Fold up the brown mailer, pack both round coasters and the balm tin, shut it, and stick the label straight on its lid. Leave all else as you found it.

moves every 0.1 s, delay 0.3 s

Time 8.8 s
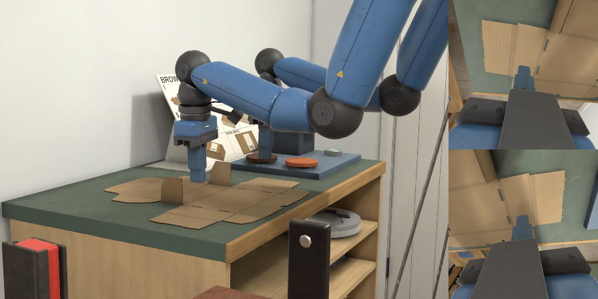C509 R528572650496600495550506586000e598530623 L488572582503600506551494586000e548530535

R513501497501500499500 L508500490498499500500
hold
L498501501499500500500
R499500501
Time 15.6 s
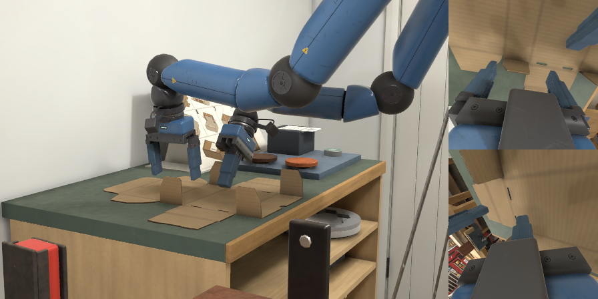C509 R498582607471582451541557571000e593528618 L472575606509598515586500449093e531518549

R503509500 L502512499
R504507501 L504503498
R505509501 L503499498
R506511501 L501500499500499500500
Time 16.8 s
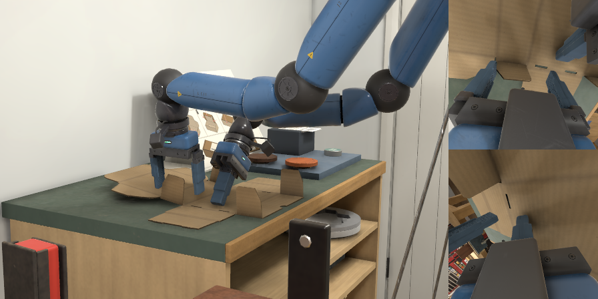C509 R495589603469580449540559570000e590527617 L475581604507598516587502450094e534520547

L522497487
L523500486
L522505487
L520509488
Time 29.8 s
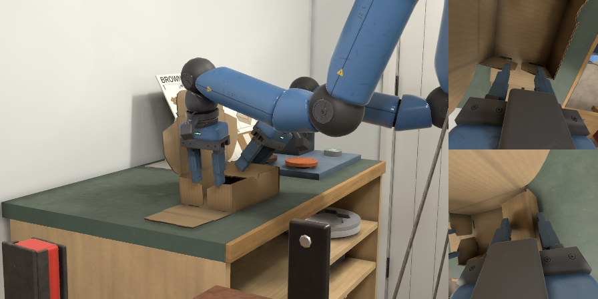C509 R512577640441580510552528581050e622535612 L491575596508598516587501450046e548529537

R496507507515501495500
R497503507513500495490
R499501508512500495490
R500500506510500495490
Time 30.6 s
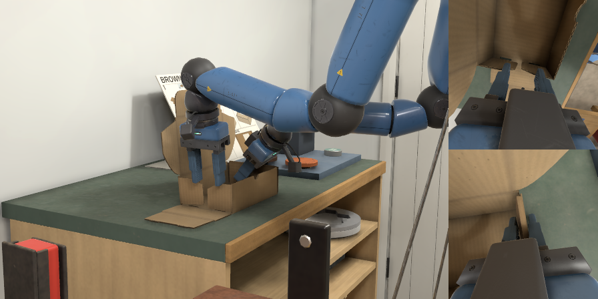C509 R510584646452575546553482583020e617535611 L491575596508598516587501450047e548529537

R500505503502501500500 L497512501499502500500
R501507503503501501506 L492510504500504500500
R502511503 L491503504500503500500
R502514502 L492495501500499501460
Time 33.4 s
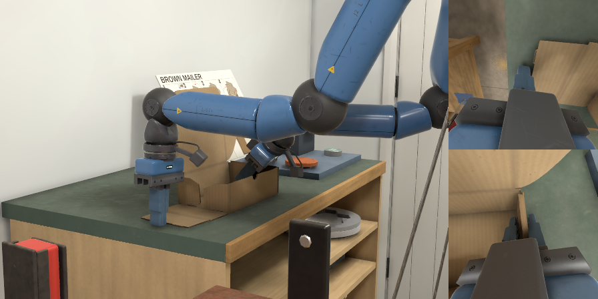C509 R510584646450571550552479583021e619535611 L466590565496600495560507579000e540527533

L500497504504500505500
L500495504507501509500
L500494504510502512500
L501493504512502513500
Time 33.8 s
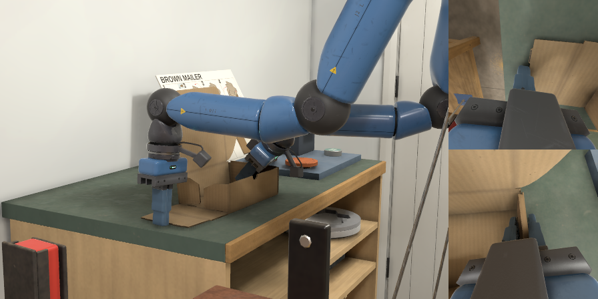C509 R510585646450571550552479583021e619535611 L467590567494600495560507580000e542528533

L501492504513500512500
L501491504512495510500
L502489505510490507500
L504483507508492502500
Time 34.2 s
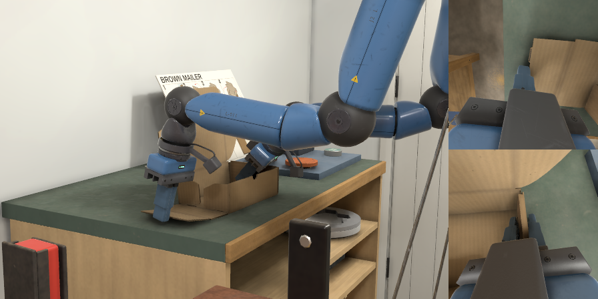C509 R510585646450571550552479583021e619535611 L467587567477597509560507580000e552532527

L506476510507497498516
L508471513506500496500
L509469515504500496536
L511470519503500498500
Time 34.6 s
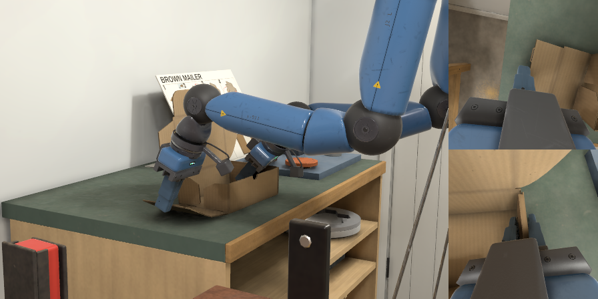C509 R510585647450571550552479583021e618535611 L468581569464591520551501586000e561534523

L513475523502500499540
L514481526501501499530
L515487528501502499532
L516494530501503498500
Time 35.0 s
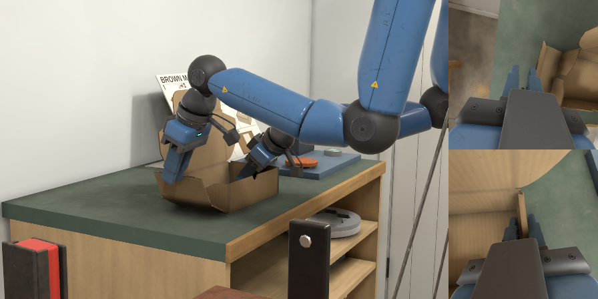C509 R510585647450571550552479583021e618535611 L473567575468591526550493586026e560534524

L516500531502504497500
L514507527507503496500
L511513522513500495500
L508521518517499494500
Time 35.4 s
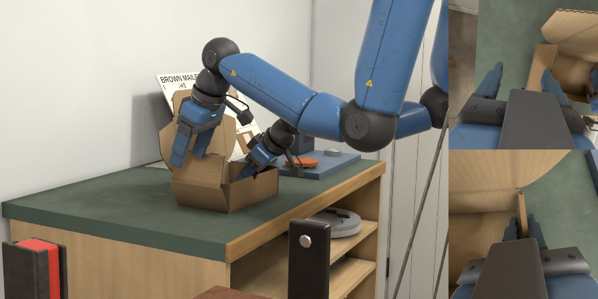C509 R510585647450571550552479583021e618535611 L480561586470591528552491585072e559534527

L505525516518499494487
L503521514514499496500
L502516513508499500482
L500514511501498505500
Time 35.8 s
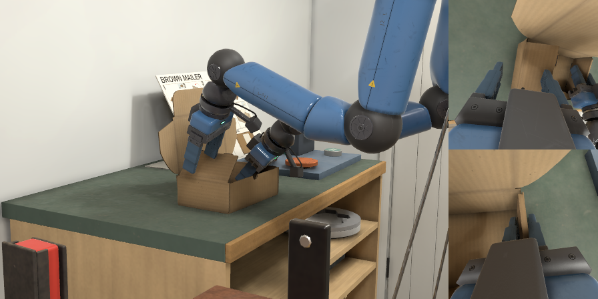C509 R510585646450571550552479583021e618535611 L486566596477587545552472581072e562534525

L497515507497497509484
L494515505494498510500
L492515505491498511497
R502511502 L491516504490498513500
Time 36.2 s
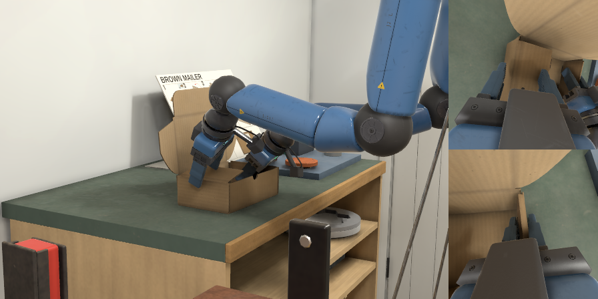C509 R510585647450571550552479583021e618535611 L488572601478580556550460577061e565535523

L491516503490499514494
L491514503490499513500
L491512502489500512490
L491508501489500511500
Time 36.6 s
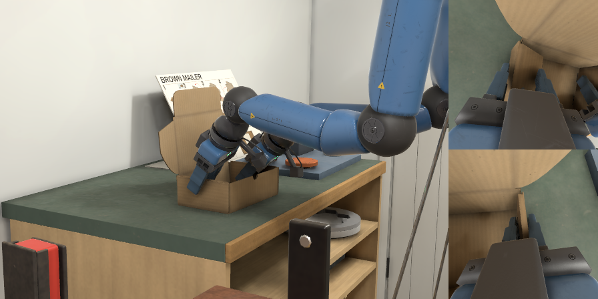C509 R510585647450571550552479583021e618535611 L485579603461580545553480582050e567535523

L491503500490500510490
L492501497491500509490
L494500498492500508490
L494500496493500507490
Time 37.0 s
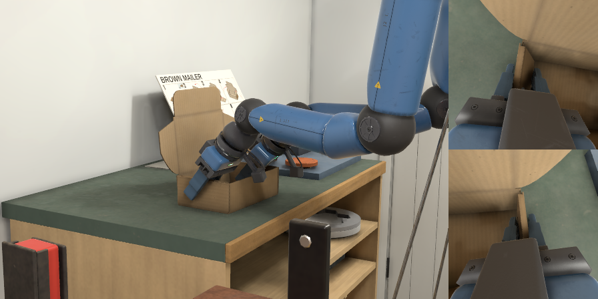C509 R510585647451571550552479583021e618535611 L482584604446577533555503584035e566535525

L495500496495500505490
L496501498
L496502498
L497505499500499501494
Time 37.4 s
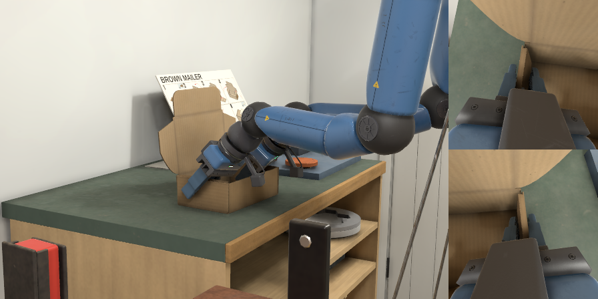C509 R511585647451571550552478582021e618535611 L480583602437573524554520582026e567535526

L498508499500499502500
L499512498
L500515496499499501506
L500515496
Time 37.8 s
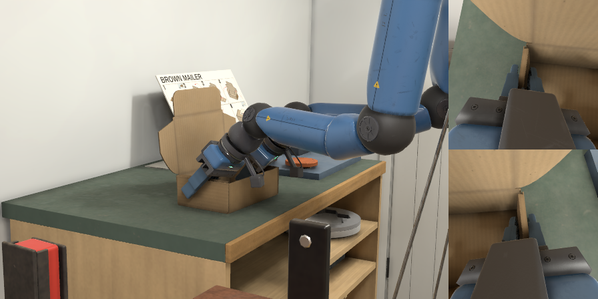C509 R511585647451571550552478582021e618535611 L480583602435572524554521581020e567535526

hold
hold
hold
hold
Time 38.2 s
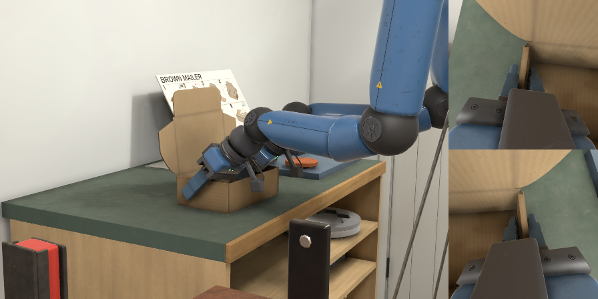C509 R511585647451571550552478582021e618535611 L480584602434570527554520581021e568535525

hold
R502511502501500498513 L499511497497499500513
hold
L499509498
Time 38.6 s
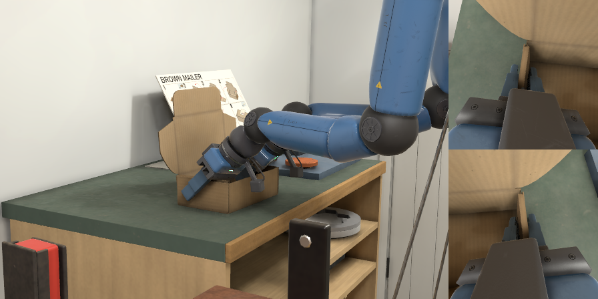C509 R511585647451571550552478582021e618535611 L480584602434571526554520581021e568535525

L499508498500499501500
hold
hold
R498506502501501502500 L499505500
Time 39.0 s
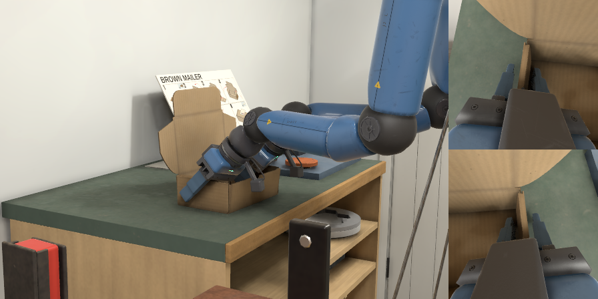C509 R511585647452572550552478582034e618535611 L480585601435572524554522581034e567535525

R494501502 L498500502502499501500
R495493499500502501500 L501492501502499499500
R502484494498502498500 L508483498499498496500
R509476490496502494500 L513477495496498494500
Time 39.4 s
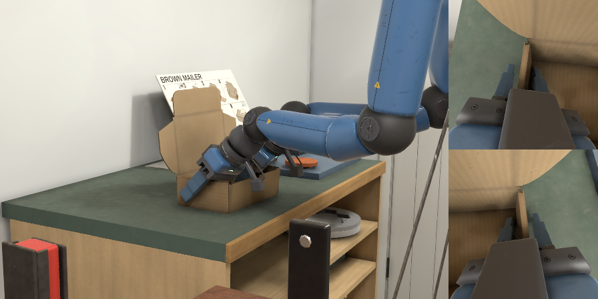C509 R511585646453573549552478582034e617535611 L480585601435573523554522581034e567535525

R512474490495503492500 L514475493494498493500
R510475492495503491500 L512475494493498492500
R508478494495502490500 L509477495493497491500
R507483499495503490500 L503484494493497491500
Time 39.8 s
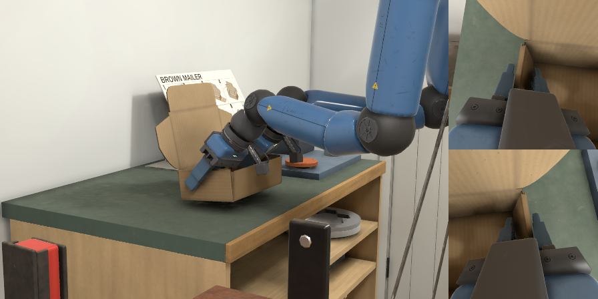C509 R512578644459578547553478582035e617535610 L483577600440578519554521582034e568535525

R507492507495503489500 L496492491492497491500
R506500510497502491500 L494500491493498494500
R504508506 L496508494
R504511502 L500511496499499499500
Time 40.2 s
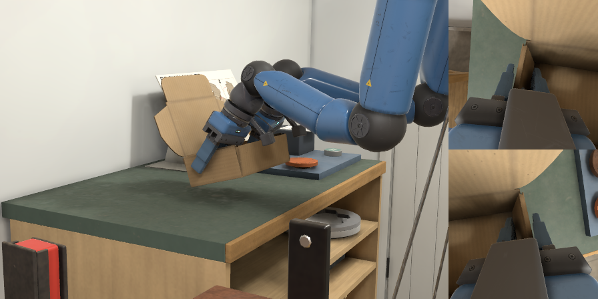C509 R516569642473586543553477581035e611534611 L486569597450586509553523582034e564534529

R505509501 L502509496
R505507501 L502508496
R504507501 L501508496
R503506501 L500506497
